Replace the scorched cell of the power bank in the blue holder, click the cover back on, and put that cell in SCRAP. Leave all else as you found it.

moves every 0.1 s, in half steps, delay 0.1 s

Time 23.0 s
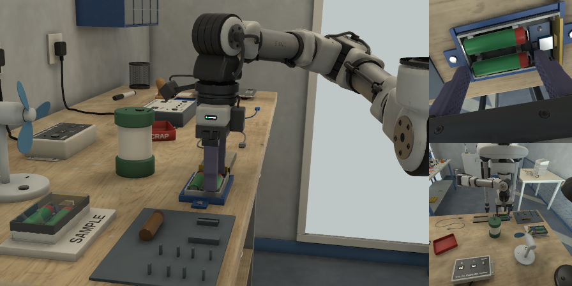C515 R501568445500600500514500599076e565522507

hold
hold
R500498500
R500492500
R500486500
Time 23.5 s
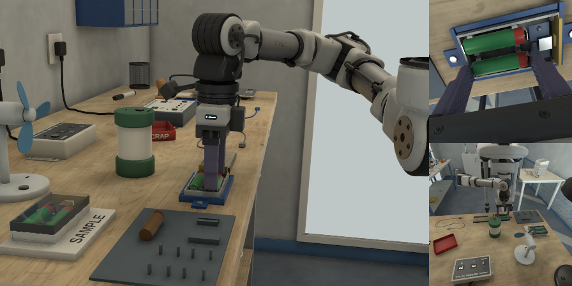C515 R501567445500600500514500599069e565522507

R500486500
R500492500
hold
hold
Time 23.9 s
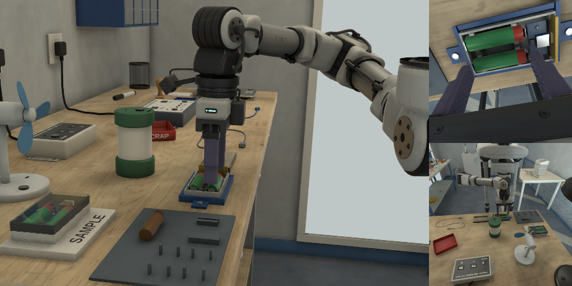C515 R501565445500600500514500599069e565521507

R500500500500500500483
hold
hold
hold
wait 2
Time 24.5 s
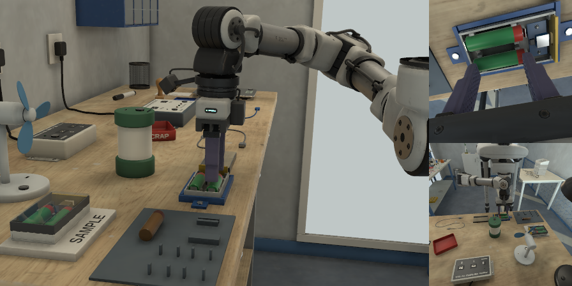C515 R501565445500600500514500599052e565521507

R500502500
R500506500
R500510500
R500510500
R500510500
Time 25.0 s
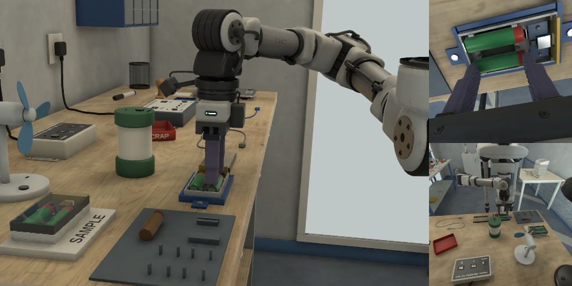C515 R501567445500600500514500599052e565522507

R500508500
R500508500
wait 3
R500486502500504500500
R501466506500512500520
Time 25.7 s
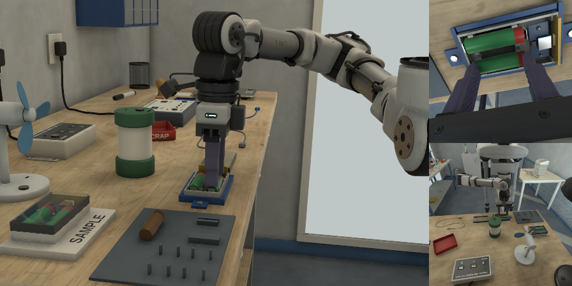C515 R501567445500600500515500599052e565521507

R501454531500538500500
R502458558500564500500
R502472570500580500500
R503486566500584500500
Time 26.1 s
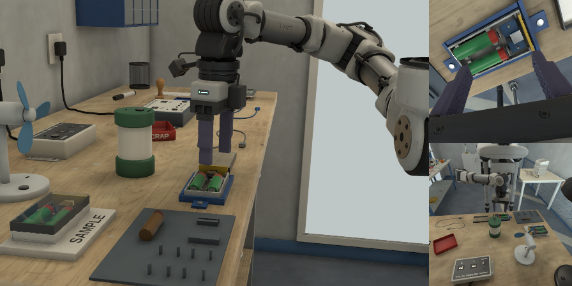C515 R501559455500600500551500586072e574516506

R502498558500586500500e551472494
R501502556500586500500e546468490
R502504558500586500500
R502508560500586500500
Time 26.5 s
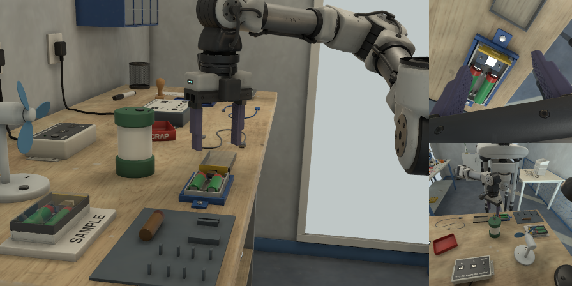C515 R502558465500600500588500548072e581511505

R501512564500580500500
R502516568500570500500
R502516558500552500500
R501516539502532500500
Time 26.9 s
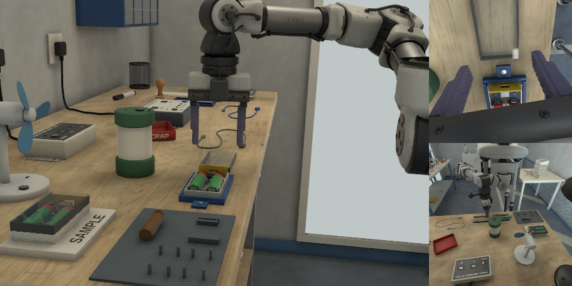C515 R502562479500600499600499492072e589508504

R499510520502516500500
hold
hold
hold
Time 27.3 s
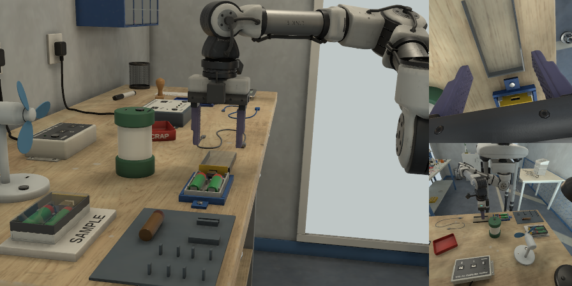C515 R502563482500600500599500485072e590508503

R503512513
R506526528
R505538530
R504542519
R502538509
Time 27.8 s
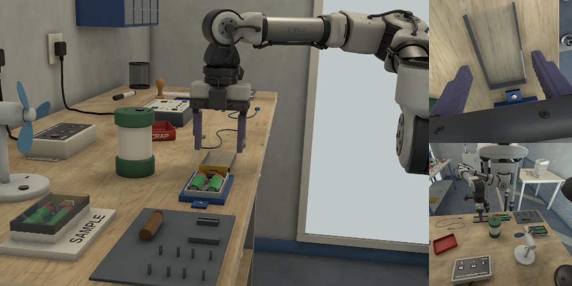C515 R503567486500600500599500485072e591511504

R501528502
R500514500
R500504500
hold
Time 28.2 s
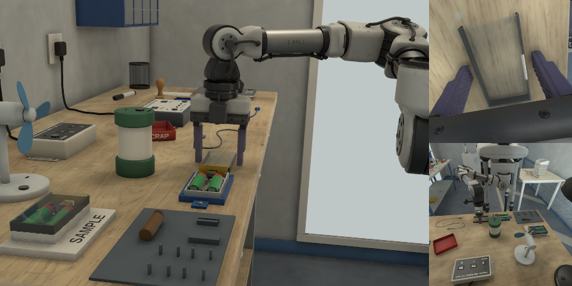C515 R503573487500600500599500486072e592514505

hold
R500500500500502500475
hold
R500500500500500500500
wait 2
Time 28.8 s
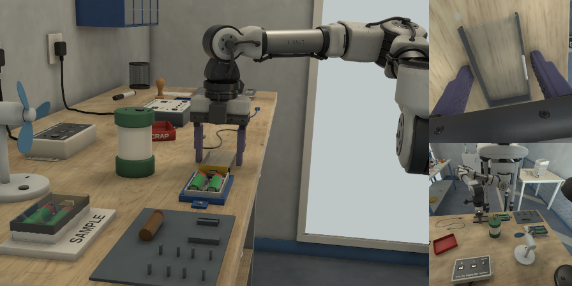C515 R503573487500600500599500485062e592514505

hold
hold
hold
R500476500
R499452496
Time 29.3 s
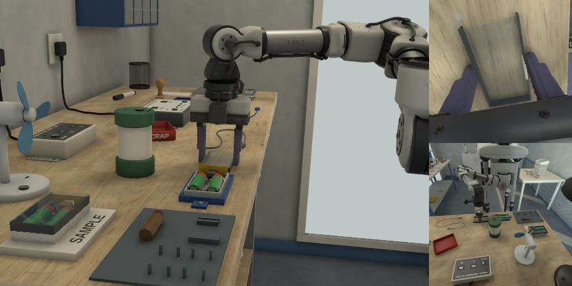C515 R503573487500600500599500485057e592514505

R496432472
R493430443e479474493
R490444413e461486499
R486464396e451488500
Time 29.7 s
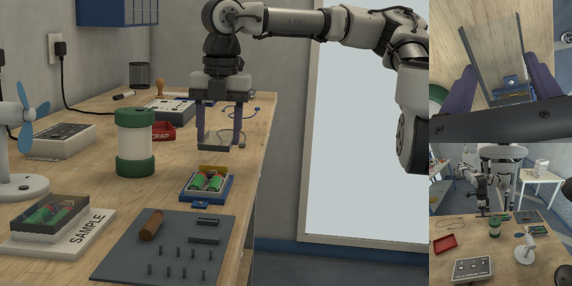C515 R502559477500600500599500485057e588508504

R485482390498498500500e441486498
R486494388e431506504
R486510396e427512503
R487524408
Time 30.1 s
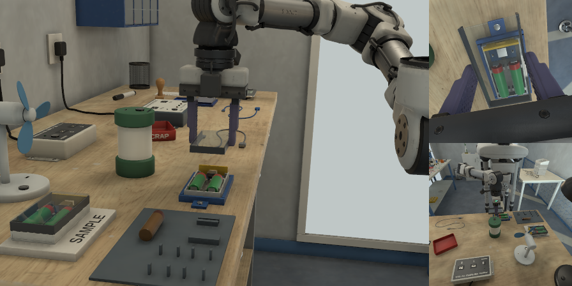C515 R499557455500600500599500486057e574508504

R492532440
R497532470
R500522492
hold
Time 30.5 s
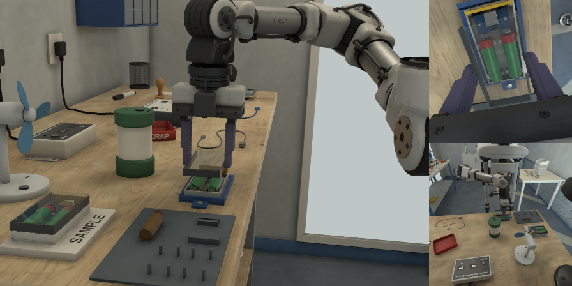C515 R498563446500600500599500486057e568508503

R500500500
hold
R500500502500500498500
R498504508500500492500
R499508514499500487500
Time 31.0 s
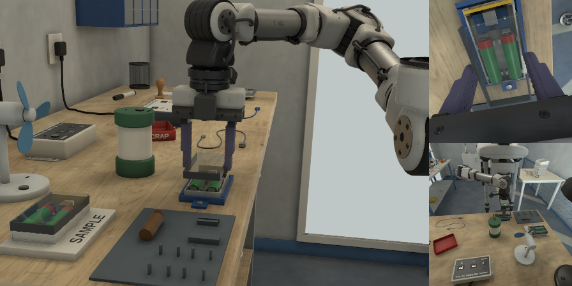C515 R498563447501600500599499486057e567508503

R499512514499502487500
R500514508498502491500
R503510503
R504506501
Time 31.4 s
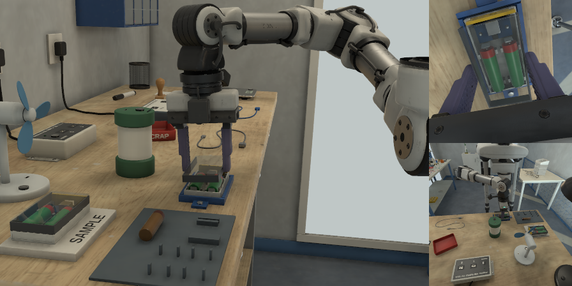C515 R498565449509600499598491485057e566510503

R504506501501500504500
R500508500502500509500
R500510500503500513500
R500510500501500513500
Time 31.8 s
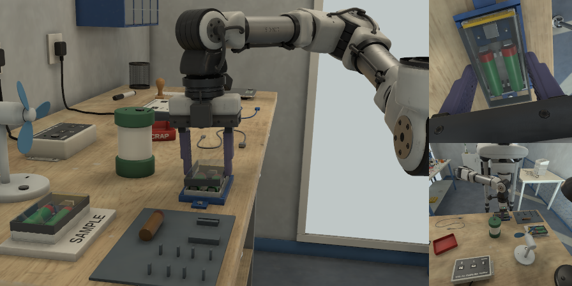C515 R498567449505600499599495485057e568510504

R500512500
R500512500
R500512500
R500512500
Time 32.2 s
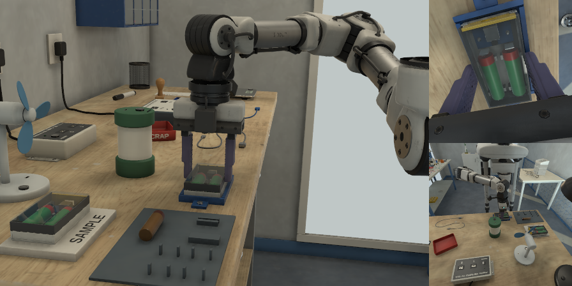C515 R498569449500600500599500485057e570511505

R499512498
R499510498500500500500
R499504498
R500496498
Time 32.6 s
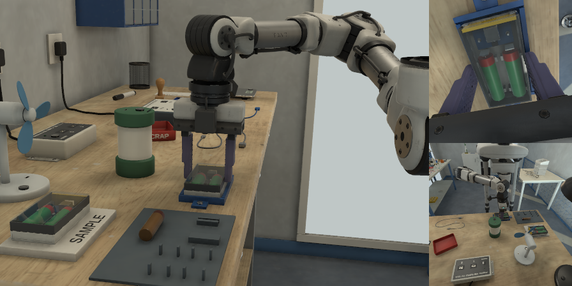C515 R498569449500600500599500485057e570511505

R500494498
R499492498
R499494498
hold
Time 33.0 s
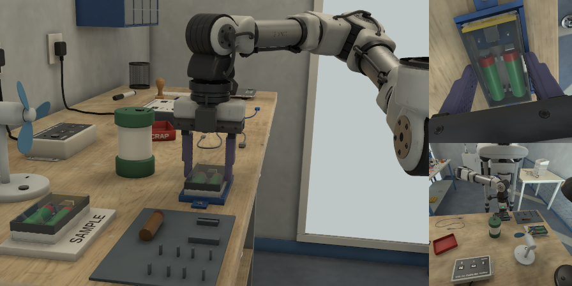C515 R498568449500600501599500485057e570511504

hold
R500500498
R500504498498500500515
hold
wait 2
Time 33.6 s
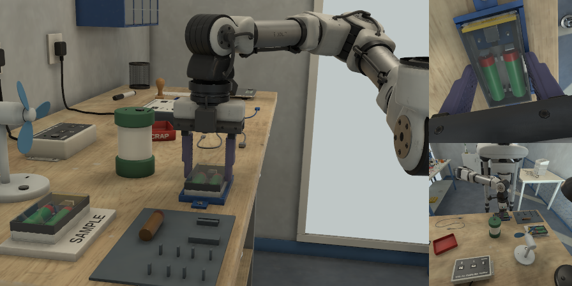C515 R498568449500600500599500485062e569511505

hold
hold
hold
hold
R500480500
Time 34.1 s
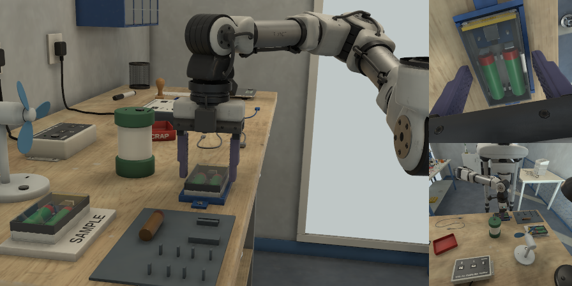C515 R498568449500600500599500485072e570511505

R497460495500500500472
R489446471
R479448443e444480484
R470460419500498500500e414492479
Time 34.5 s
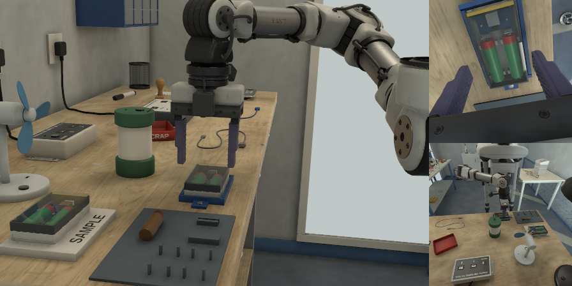C515 R496559444500600500599500485069e564507502

R467476408e406490471
R466490403e397500465
R464496403e392510460
R464504403e400504453
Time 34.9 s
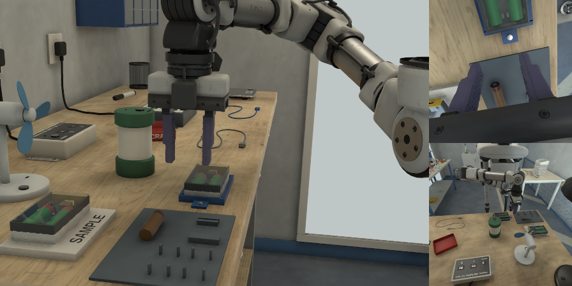C515 R489556424501600500599499486044e543507496

R463508405e412490446
R470510412e422498448
R473512426e424524455
R479514443e441528465
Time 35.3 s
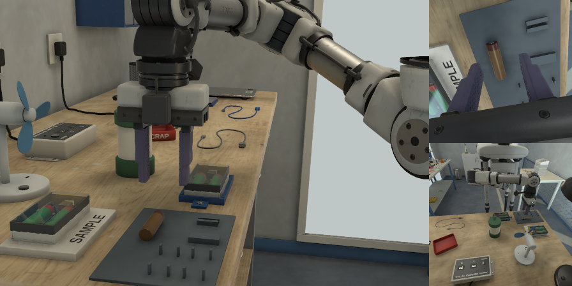C515 R483558406501600500599499486044e526508485

R485514461e463516475
R493506480
R498502493
hold
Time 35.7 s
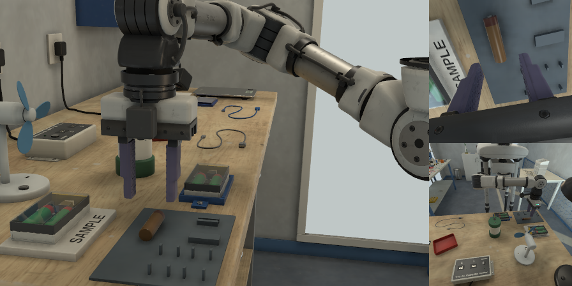C515 R480559401500600500599500486044e521509481

hold
R501516513500500500490
R500532525
R500546525
R498548516
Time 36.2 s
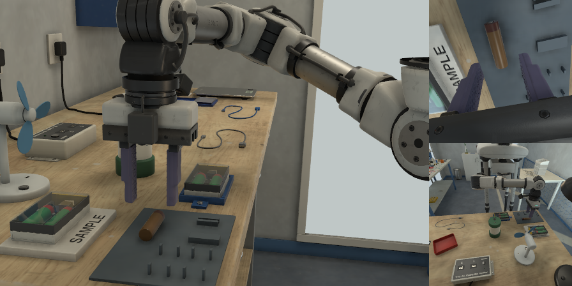C515 R481564404500600500599500486044e523513484

R499540506
R500528502
R500514500
R500506500
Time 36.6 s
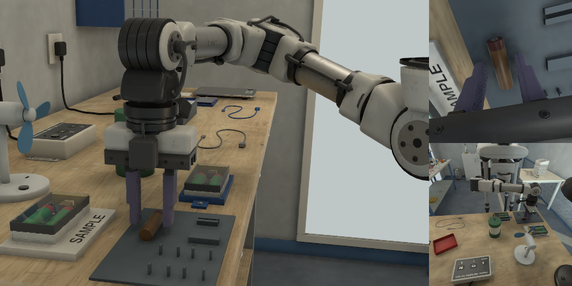C515 R480571405500600500599499486034e523515485

hold
hold
R500500500500500500473
hold
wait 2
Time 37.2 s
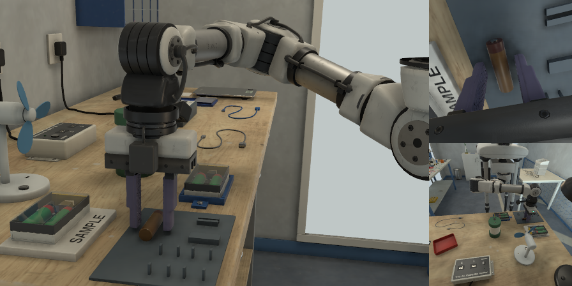C515 R480571405500600500599500486029e523516485

hold
hold
hold
hold
R502476500
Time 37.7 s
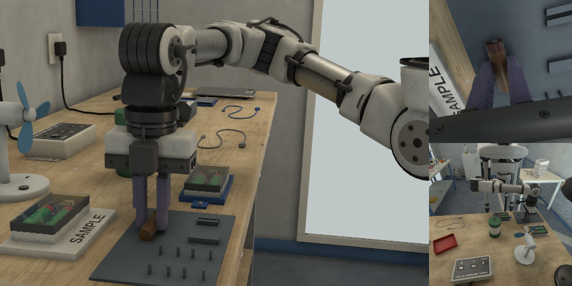C515 R480571405500600500599500486017e523516485

R504454507
R519448542
R535460578
R541474602
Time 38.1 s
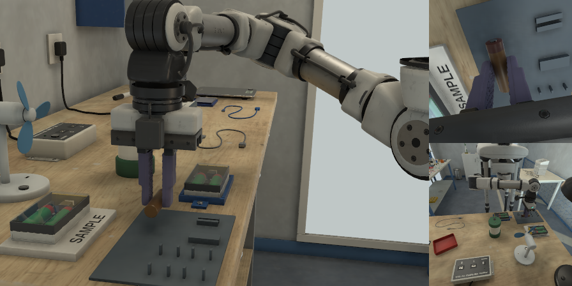C515 R484563413500600500599500486017e531513490

R540482608
R535486611
R531488612
R526490615e600508536
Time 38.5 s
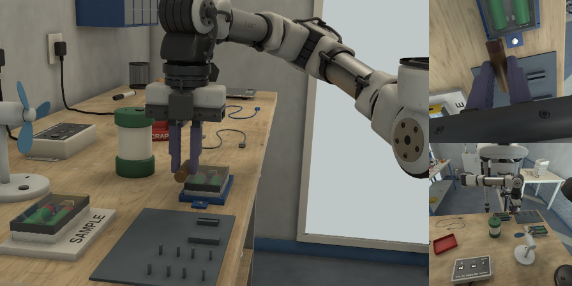C515 R491559436500600499599500486017e551517502

R519492616e603490525
R515492617e592494518
R509492615e582494511
R501494617e571486505
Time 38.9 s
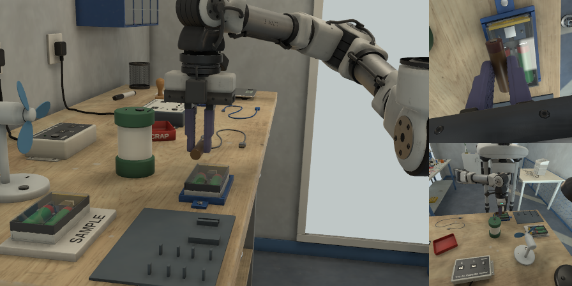C515 R495558459500600499599500486017e570516506

R496494618502500500500e555490501
R488494617
R481496615
R473498613
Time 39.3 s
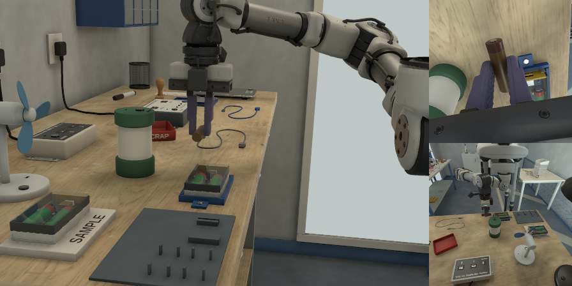C515 R493557480500600499599499486017e577516506

R467498613
R457498611
R450498607501500502500
R443500601
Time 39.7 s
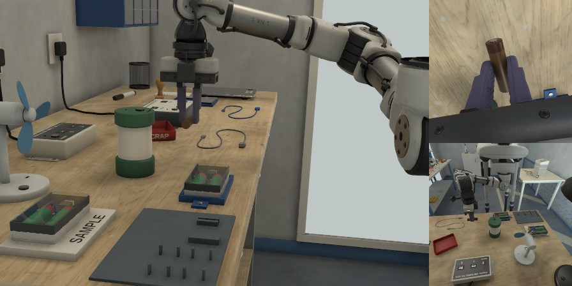C515 R485556506501600499599499486017e573518507

R439502599
R431504597
R430504594
R433506589
